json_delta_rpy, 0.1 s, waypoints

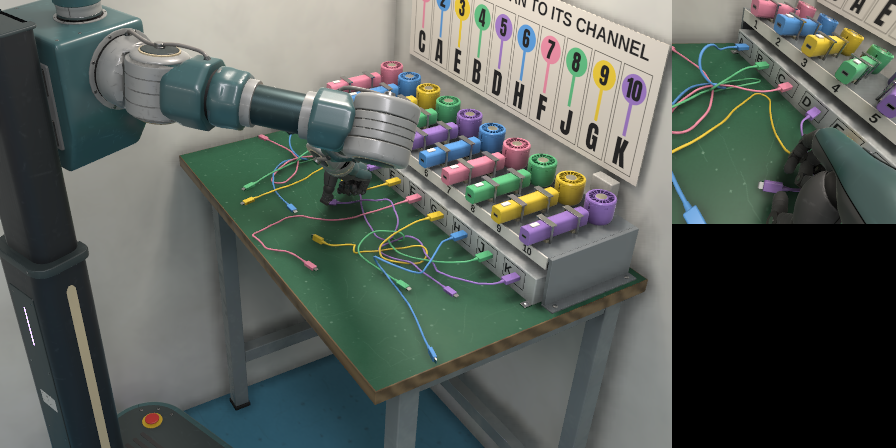R 457 -176 19, -5 24 -97, 99 10 -2, 12, tips 17 28 107, 18 66 108, 6 43 74, -10 40 66, -22 39 59. Base. Camera -626 -1095 892, 64 54 -55, 65 -76 0

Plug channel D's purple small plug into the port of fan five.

{"arm": {"position": {"x": 2.2, "y": -9.4, "z": 1.1}, "rotation": {"roll": -0.3, "pitch": -1.3, "yaw": 11.0}, "grip": 0.13, "thumb": {"thumb_x": 0.1, "thumb_y": 0.0, "thumb_z": 0.7}, "index": {"index_x": 0.1, "index_y": -0.5, "index_z": -0.8}, "middle": {"middle_x": 0.4, "middle_y": -0.1, "middle_z": -0.1}, "ring": {"ring_x": 0.0, "ring_y": -0.1, "ring_z": 0.0}, "little": {"little_x": 0.8, "little_y": 0.2, "little_z": -1.2}}, "base": {"forward": -0.4, "left": -0.8, "turn_left": 0.0}}
